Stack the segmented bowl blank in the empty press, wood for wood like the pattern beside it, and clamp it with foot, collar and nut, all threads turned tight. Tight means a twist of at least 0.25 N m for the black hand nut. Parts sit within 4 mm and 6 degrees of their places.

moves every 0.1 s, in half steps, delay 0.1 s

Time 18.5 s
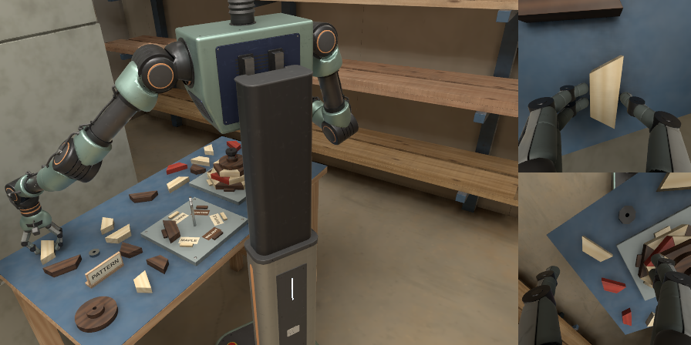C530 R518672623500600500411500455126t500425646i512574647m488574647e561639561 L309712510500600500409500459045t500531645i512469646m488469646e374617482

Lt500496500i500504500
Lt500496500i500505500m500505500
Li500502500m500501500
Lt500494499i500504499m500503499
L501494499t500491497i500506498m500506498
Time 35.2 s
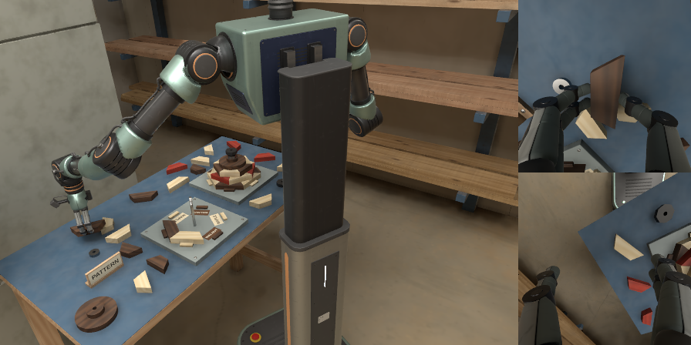C530 R540672635500600500412500453126t500425646i512574647m488574647e585639575 L343702524500600500470500595036t500527645i512474647m488474647e401614478

L593488476500544500500
L609486469500562500500
L614486471500572500500
L615488472499578499500
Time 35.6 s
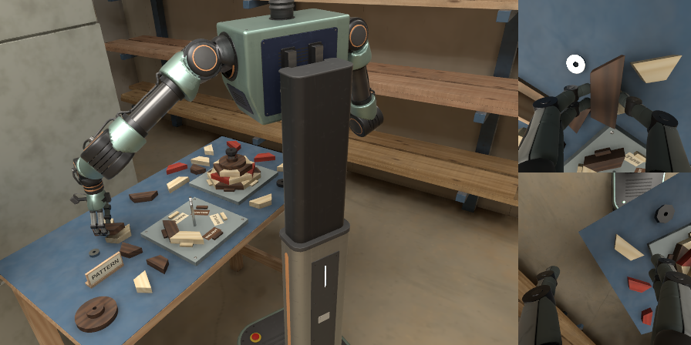C530 R540672635500600500412500453126t500425646i512574647m488574647e585639575 L365700518499600500513500599036t500527645i512474647m488474647e402600460

L610490476500582497500
L610490479500586497500
L609490481500586500500
L606492483500584500500
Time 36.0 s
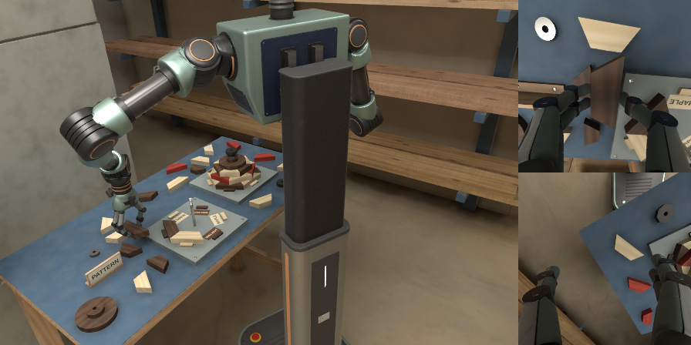C530 R540672635500600500412500453126t500425646i512574647m488574647e585639575 L389698513499600500570501572036t500527645i512474647m488474647e398585455

L609492483500588497500
L608494486500586497500
L610496491500584500500
L604498496500576500500
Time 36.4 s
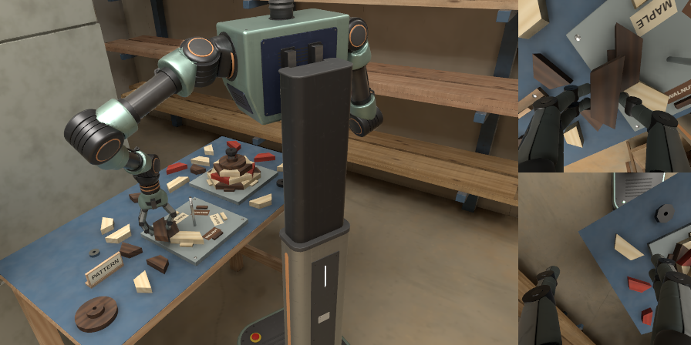C530 R540672635500600500412500453126t500425646i512574647m488574647e585639575 L412697510500600500599500515036t500527645i512474647m488474647e409591447

L599498500500572500500
L590500508500564500500
L584504513499554499500
L577506517499546499500
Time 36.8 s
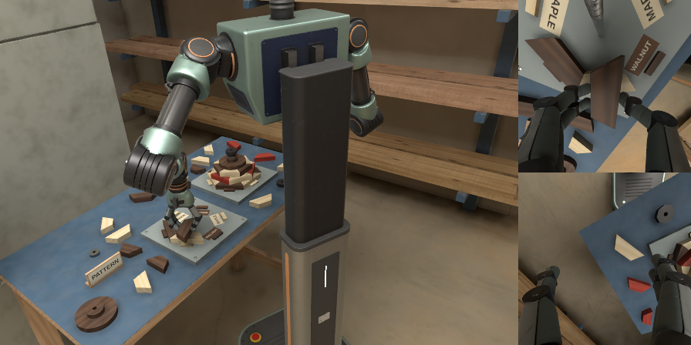C530 R540672635500600500412500453126t500425646i512574647m488574647e585639575 L432698511500600500594500467036t500527645i512474647m488474647e443608439

L574508523500542500500
L569512529500538500500
L552512528500526500500
L533510522501516499500
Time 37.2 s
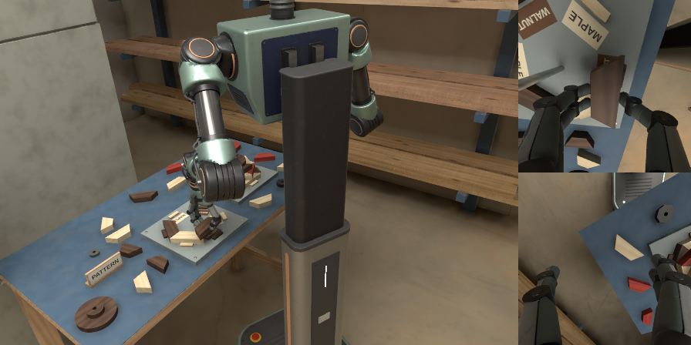C530 R541672635500600500412500453126t500425646i512574647m488574647e585639575 L447700517500600500582500443036t500527645i512474647m488474647e477617448

L515506514501508499500
hold
hold
L500500497500500500500
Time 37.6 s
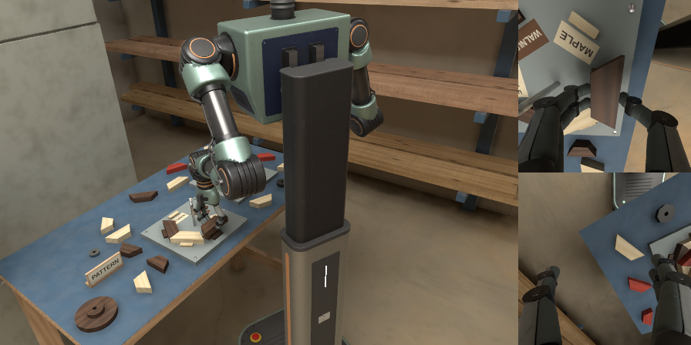C530 R540672635500600500412500453126t500425646i512574647m488574647e585639575 L448701519500600500580500440036t500527645i512474647m488474647e482618451

hold
hold
hold
hold
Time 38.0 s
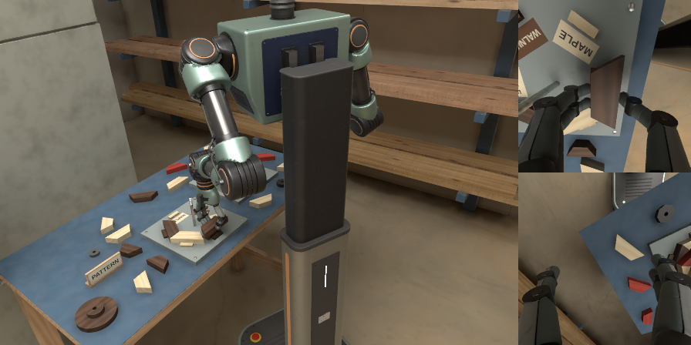C530 R541672635500600500412500453126t500425646i512574647m488574647e585639575 L449701519500600500580500440036t500527645i512474647m488474647e482618451

hold
L496500498
hold
hold
hold
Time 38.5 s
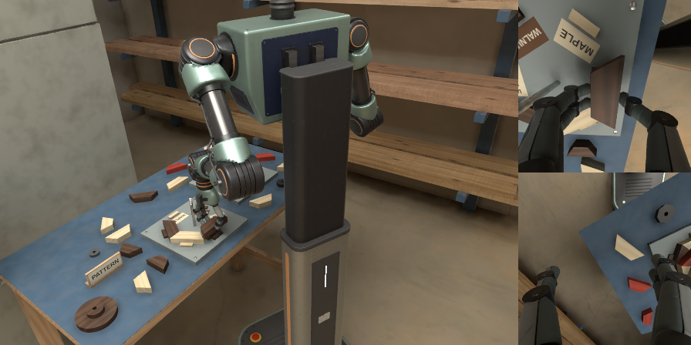C530 R540672635500600500412500453126t500425646i512574647m488574647e585639575 L448701519500600500580500440036t500527645i512474647m488474647e481618451

L500506500
L497514500
L493514504
L490510507
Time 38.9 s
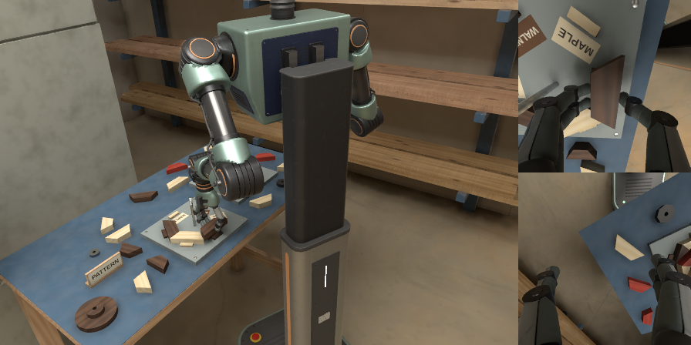C530 R541672635500600500412500453126t500425646i512574647m488574647e585639575 L447703519500600500580500440036t500527645i512474647m488474647e480619451

L491510505
L496510501
L497512500
L500512500
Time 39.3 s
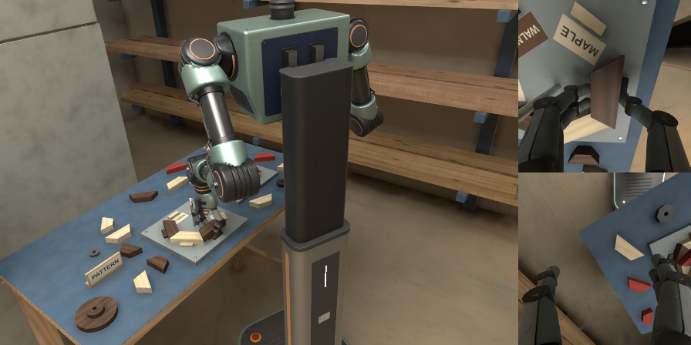C530 R540672635500600500412500453126t500425646i512574647m488574647e585639575 L446706520500600500580500440036t500527645i512474647m488474647e478621452

L500510500
L501506499
L500504497
hold
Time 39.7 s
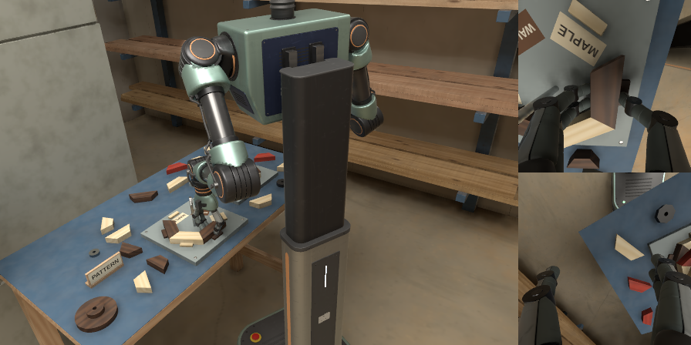C530 R541672635500600500412500453126t500425646i512574647m488574647e585639575 L446707520500600500580500440036t500527645i512474647m488474647e479621453

hold
Lt500496499i500504499m500503499
Lt500501500i500501500m500501500
L500502497501502501500t500502500i500498500m500499500
L500500497t500503500i500497500m500497500
L500486497t500504500i500496500m500496500
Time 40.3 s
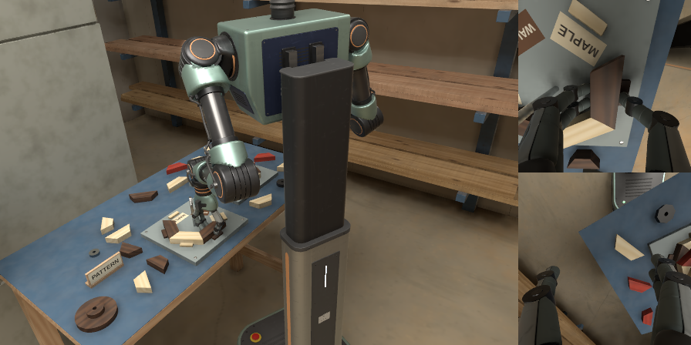C530 R541672635500600500412500453126t500425646i512574647m488574647e585639575 L446707520500600500580500440038t500528645i512472647m488473647e479621453

L500470494t500505500i500496500m500496500
L490460480
L477460465
L452464473500502500500t500501501
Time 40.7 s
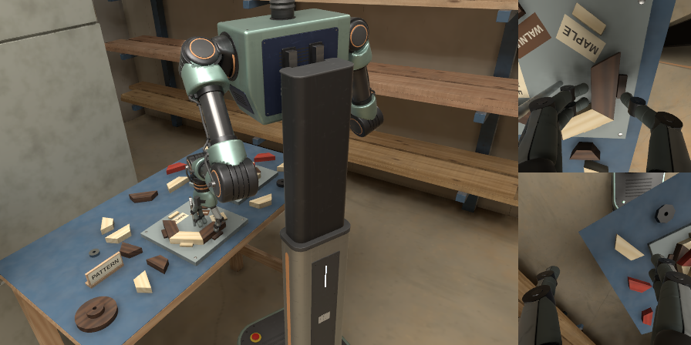C530 R541672635500600500412500453126t500425646i512574647m488574647e585639575 L445701517500600500580501440047t500533645i512469647m488469647e471616445

L428470495500504500500
L409482527500512500500
L400490560500520500500
L399494579499524501500
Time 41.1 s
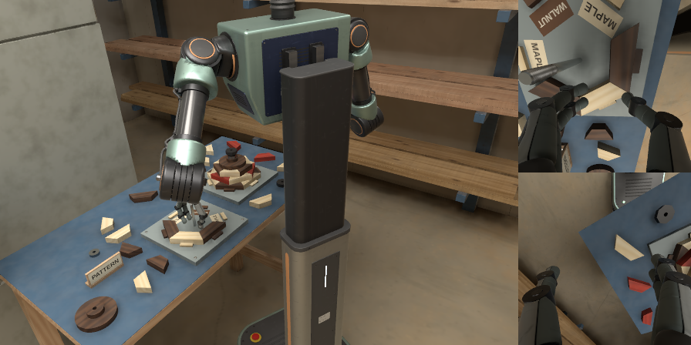C530 R540672635500600500412500453126t500425646i512574647m488574647e585639575 L428696519500600501575501434048t500533646i512468647m488469647e438615446

L407498588499528501500t500503500i500496500m500496500
L416502592500532500500
L421504592500534500500
L421506595500534500500
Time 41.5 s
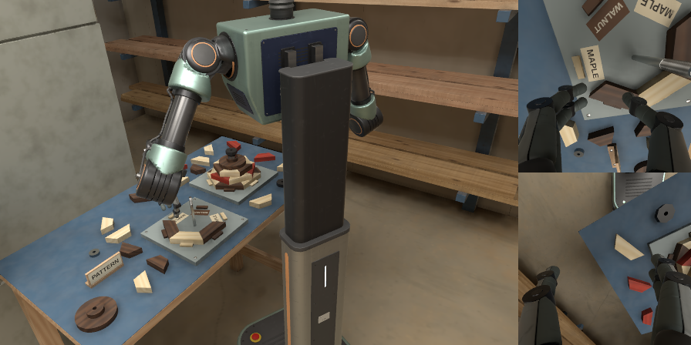C530 R540672635500600500412500453126t500425646i512574647m488574647e585639575 L408696539500600500559500419053t500535646i512465647m488466647e430628467

L422506596501534501500
L424508598501534501500
L424508598500532503500
L423508600500530503500
